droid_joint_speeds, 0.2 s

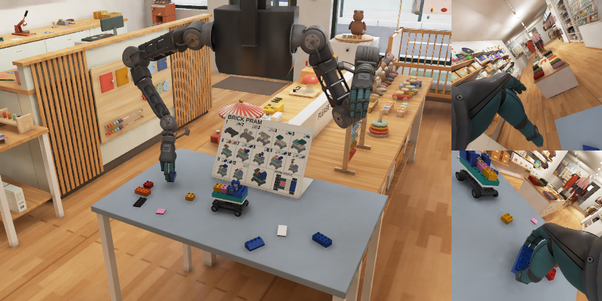R joints -12 74 -56 117 -25 -33 91, 267 -310 51, 0 1 -100, 98 22 0, 57, tips 15 11 124, 24 83 125, 6 83 125, -10 40 60. L joints 2 26 36 134 44 -90 -4, 449 437 466, 34 -1 -94, -94 0 -34, 96, tips 15 12 123, 21 -106 124, 4 -106 125, -13 -107 122. Torso joints 522. Base. Camera 1817 449 959, -86 -28 -42, -30 95 -2

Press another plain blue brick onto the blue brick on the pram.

[0.10, 0.09, 0.03, 0.61, 0.40, -0.64, -0.29, 0.56, 0.000, 0.000, 0.000, 0.000, 0.000, 0.000, 0.000, 0.000, 0.000, 0.000, 0.000, -0.009, 0.00, 0.00, 0.01, 0.00, 0.00, 0.00, 0.00, 0.00, 0.000, 0.000, 0.000, 0.000, 0.000, 0.000, 0.000, 0.000, 0.000, 0.000, 0.000, 0.000, -0.001, 0.000, 0.000, 0.00]
